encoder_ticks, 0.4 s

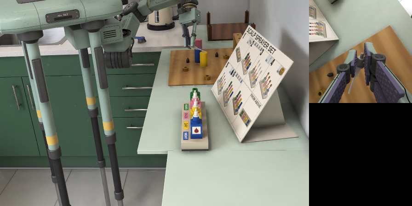R joints -61 104 59 118 -147 -85 -100, 514 -135 1062, -29 -52 -80, -55 78 -30, 12. Torso joints 604. Base. Camera -245 -1577 1585, 33 83 -44, 91 -40 -7
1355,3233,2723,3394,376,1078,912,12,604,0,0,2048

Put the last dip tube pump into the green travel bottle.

1453,3165,2700,3445,371,1218,658,0,603,0,0,2048
